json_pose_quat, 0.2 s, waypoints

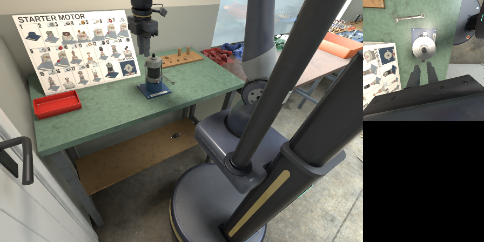R 445 254 1038, -1 0 -100, -94 -35 1, 20. Base. Camera -227 519 1353, 59 -43 -69, -51 -85 9
{"arm": {"position": [0.445, 0.254, 1.038], "rotation": [0.003, 0.822, -0.569, -0.002], "gripper": 0.020}, "base": [0.000, 0.000, 0.000]}

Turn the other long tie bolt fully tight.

{"arm": {"position": [0.445, 0.258, 1.029], "rotation": [0.003, 0.767, -0.642, -0.003]}}
